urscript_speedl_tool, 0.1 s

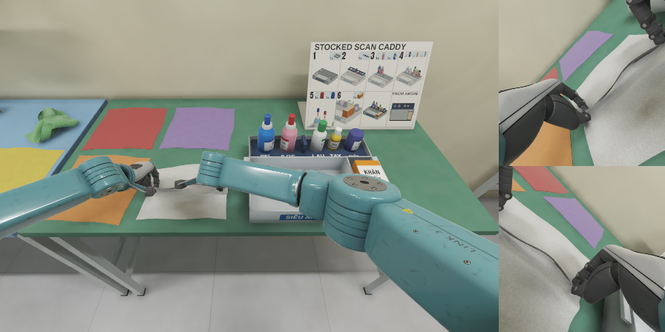R -88 561 421, 0 100 2, -1 -2 100, 0, tips 14 32 124, 21 44 123, 5 50 123. L -289 563 400, 0 100 1, 0 1 -100, 0, tips 17 -45 123, 22 -60 124, 2 -49 124. Base. Head 0 49. Camera 577, 0 75 66, 100 0 0

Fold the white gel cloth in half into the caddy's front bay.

speedl(in_tool([0.002, 0.000, -0.005, 0.00, 0.00, 0.00]), a=5) # right
rq_move(255) # right
set_thumb([0.000, 0.000, 0.000]) # right
set_index([0.000, 0.000, 0.000]) # right
set_middle([0.000, 0.000, 0.000]) # right
speedl(in_tool([0.000, 0.000, 0.000, 0.00, 0.00, 0.00]), a=5) # left
rq_move(255) # left
set_thumb([0.000, 0.000, 0.000]) # left
set_index([0.000, 0.000, 0.000]) # left
set_middle([0.000, 0.000, 0.000]) # left
set_base([0.000, 0.000, 0.00])
set_head([0.00, 0.00])
